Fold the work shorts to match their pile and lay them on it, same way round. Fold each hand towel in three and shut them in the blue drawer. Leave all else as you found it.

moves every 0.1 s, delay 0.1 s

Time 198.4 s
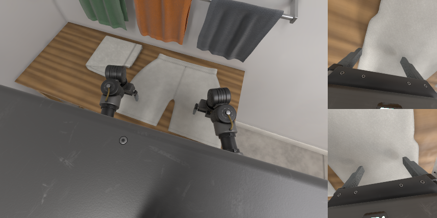C567 R555689322500600500596500471110e561639245 L447690351500600500596500472110e440641274 E517567

hold
E501490
E503465
E506431
E509401
E511386
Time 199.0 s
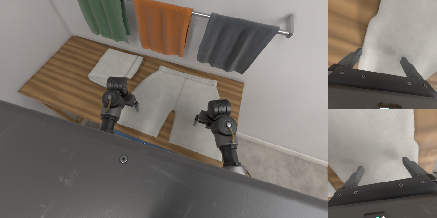C557 R556692319500600500595500470110e561642241 L449692349500600500596500471110e440643272 E517558

E510390
E508414
hold
hold
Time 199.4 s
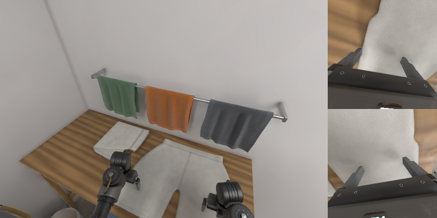C533 R559700312500600500594500467110e561650234 L453700346500600500594500467110e442651269 E520533

hold
hold
hold
hold
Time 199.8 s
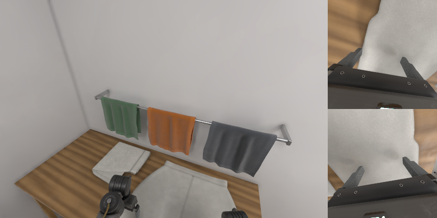C530 R560701311500600500594500466110e561651233 L454701346500600500594500467110e442653269 E520530

hold
E495505
E477525
E451554
E430577
E425582
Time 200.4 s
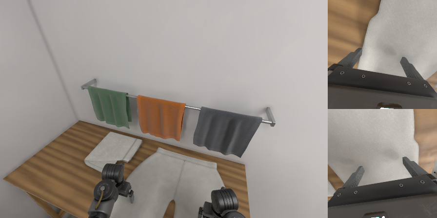C539 R547698320500600500598500480110e560647244 L437698339500600500598500481110e437649261 E511539

E443563
hold
hold
hold
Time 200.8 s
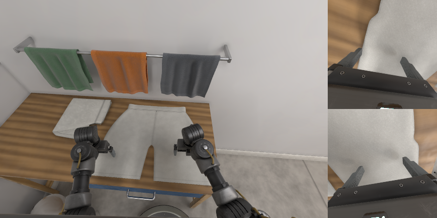C552 R528693330500600500600500500110e556643258 L417694327500600500600500500110e432645251 E500552

hold
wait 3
B500500493
B500500478
R501500500 B500500459
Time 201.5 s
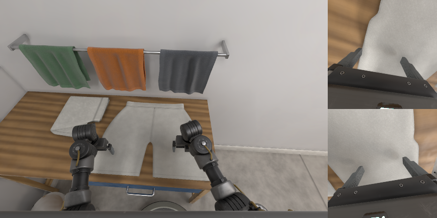C552 R528693330500600500600500500110e557643257 L417694327500600500600500500110e432645252 E500552

L502499501 B500500443
L503499501 B500500436
B500500437
B500500447
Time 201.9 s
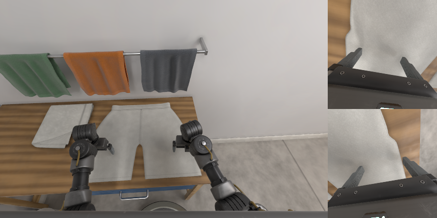C552 R528693330500600500600500500110e557643257 L417694327500600500600500500110e432645252 E500552

B500500461
B500500481
L498501499
hold
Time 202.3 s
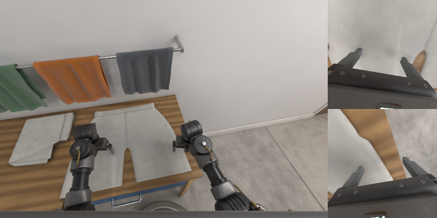C552 R528693330500600500600500500110e556643258 L417694327500600500600500500110e431645251 E500552

R499500500
L500499500
hold
hold
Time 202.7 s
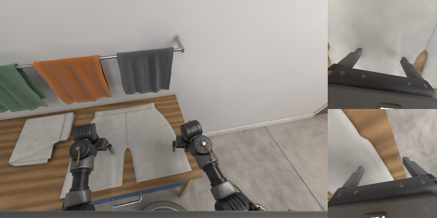C552 R528693330500600500600500500110e556643258 L417694327500600500600500500110e432645251 E500552

hold
R500495498502499500496 L505496506503500500496
R500490495504498500489 L511491513506500500489
R500484491506497501500 L519484522510499500500
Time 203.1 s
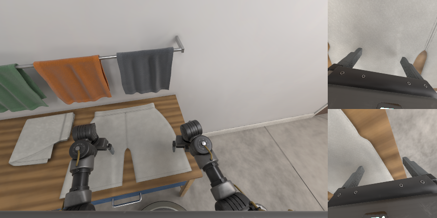C552 R528692330500600502600500501104e557644256 L418693328500600502600500500110e433645251 E500552

R501481488507497501493 L524479528513499500486
R501478487508496501500 L527477530514499501500
R500478487509496501493 L527477531514499501493
R500478488509496501500 L526478531514499500500
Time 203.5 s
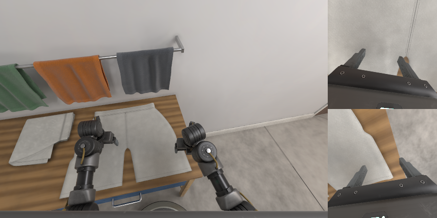C552 R528684326498599512600501506086e562645249 L427685340499598519600501502085e433645253 E500552

R499478488509496501493 L526477532515499500493
R500478488508496501500 L526477532515499500500
R500477488509496501493 L526476532515499500493
R499477488509496501500 L526476531514499500500
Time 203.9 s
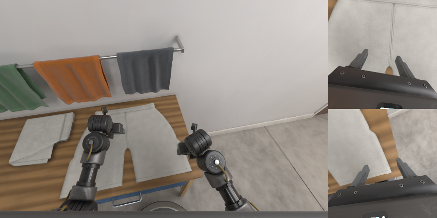C552 R528675321496597524599501511072e569646243 L438676352498592538600501504071e430644257 E500552

R500477488509496501492 L526476531514499500493
R500477489508496501500 L527476531515499500500
R500478488508496501497 L526477530514499500496
R499482490507497501500 L521481524512499500500
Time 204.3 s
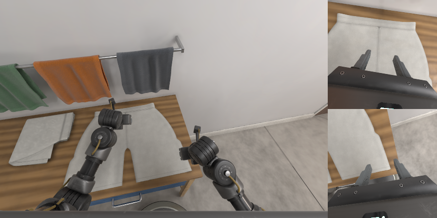C552 R528666316493593536599501517060e578645241 L448666365497583556600500505060e421640266 E500552

R500487492505498500500 L515485518509500500500
R500493497502499500500 L508493509
hold
hold
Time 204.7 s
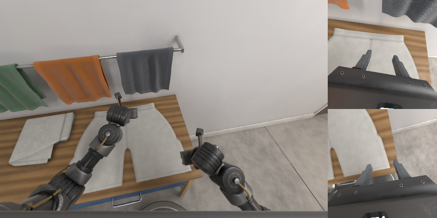C552 R528661313492591541598500520060e581644241 L453661371496577564600500506060e418638271 E500552

L500499500
hold
R500502500 L500501500
R500508500e502507500 L500508500e498507500
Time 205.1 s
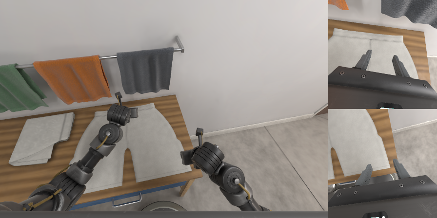C552 R528661313492591541598500520060e581644241 L454661371496577564600500506060e418638271 E500552

R500516500e501516500 L500516499e498516500
R500523500e502522499 L500524500e499523500
R500528500e504522499 L500528500e501524498
R500527500e503522499 L500527500e501523499
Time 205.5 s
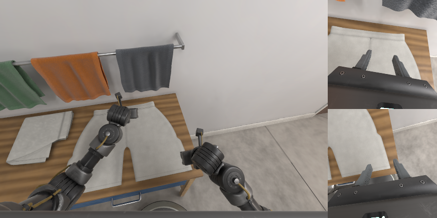C552 R528662313492591541598500520060e582645241 L454662371496577564600500506060e418639271 E500552

R500523500e501522499 L500523500e500522500
R500520500e500522499 L500521500e500522500
R500521499e500522499 L499521500e500522500
R500520500e500522499 L500520500e500522500
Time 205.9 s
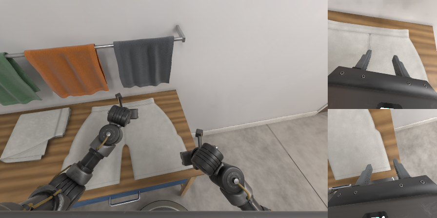C552 R528663313492591541598500520060e583645241 L453663371496577564600500506060e418639271 E500552

R500520500e500522500 L500520500e500521501
R500518500e498523500 L500518500e499522501
R500512500e497519500 L500512499e499517502
Re497510500 Le499508502
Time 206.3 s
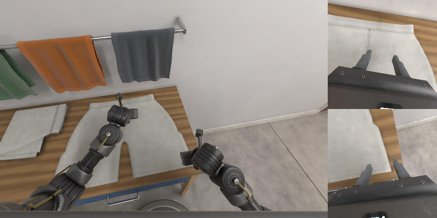C552 R528662313492591541598500520060e581645241 L453662371496577564600500506060e418639271 E500552

L500500500
hold
hold
hold
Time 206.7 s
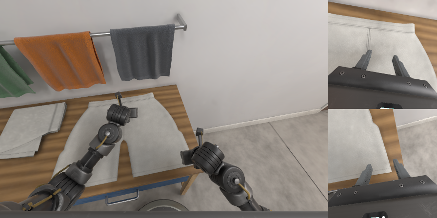C552 R528661313492591541598500520060e581644241 L453661371496577564600500506060e418638272 E500552

R500502499 L505502508
R499503499501500500497 L509503517501499500497
R498505498 L515504530
R499507499 L518506537501498500500
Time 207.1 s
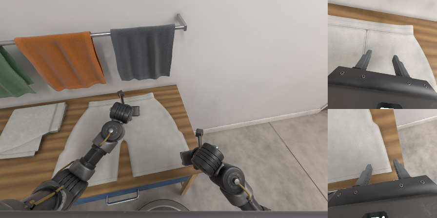C552 R527662313492590542598500520057e583644241 L457662378496576565600500507057e421636277 E500552

R498508498 L522506541501498500500
R498508497500500500496 L522506541501498500496
R497507497 L521505541501499500500
R498507498 L521506541501499500500
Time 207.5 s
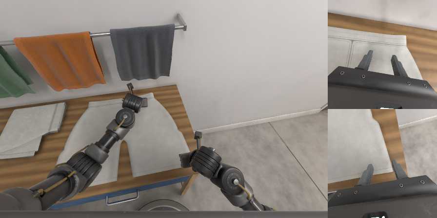C552 R527665312492590542598500520053e586643242 L465665394494576565600500509053e433630290 E500552

R498508498 L522506542502499500500
R498508498500500501497 L521506540502498500497
R498506498 L518504534
R498504498 L513503524
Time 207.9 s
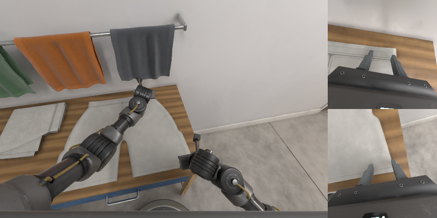C552 R526668311491590542598500519050e588643242 L473667410492574567599500511050e446619303 E500552

L506502512
L502500504
hold
hold
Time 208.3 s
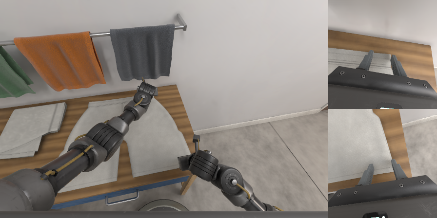C552 R525669311491590542598500520050e588643243 L475667413492574567599500511050e449615306 E500552

hold
R500502500
R500504500
R499506500
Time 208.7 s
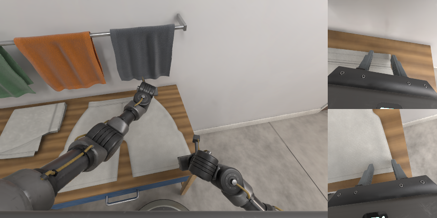C552 R525669311491590542598500520050e589643243 L475667413492574567599500511050e449615306 E500552

R499506500
R499506500
R499506499
R500506499 L500500500
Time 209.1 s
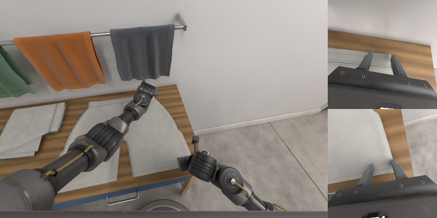C552 R525672311491590542598500520050e590642245 L475667413492574567599500511050e449615306 E500552

R500506500
R500506500
R500506500 L500500500
R500500500
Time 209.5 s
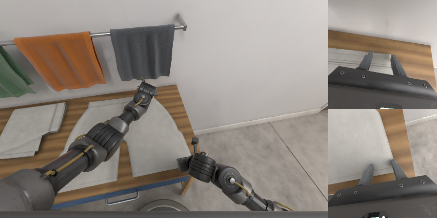C552 R525673311491590542598501520050e592641246 L475667413492574567599500511050e449615306 E500552

hold
hold
hold
hold
hold
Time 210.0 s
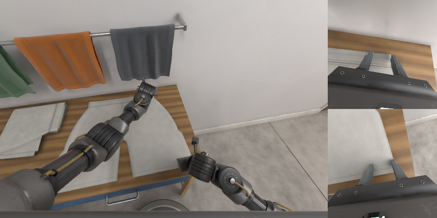C552 R525673311491590542598500520050e591642245 L475667413492574567599500511050e449615306 E500552

hold
R500501500
R500502500
hold
R500502500
hold
R500503500500500499492
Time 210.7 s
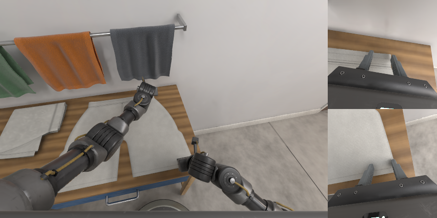C552 R525673311491590542598500520050e592642246 L475667413492574567599500511050e449615306 E500552

R499503499
R498502499499500500490
R497502500499500500496
R497503499499500500491
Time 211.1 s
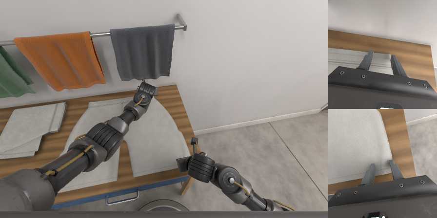C552 R524673311491590542598501520039e591642246 L475668413492574567599500511050e449615306 E500552

R497503499
R498502499500500499497
R497502499
R497503500500500500494
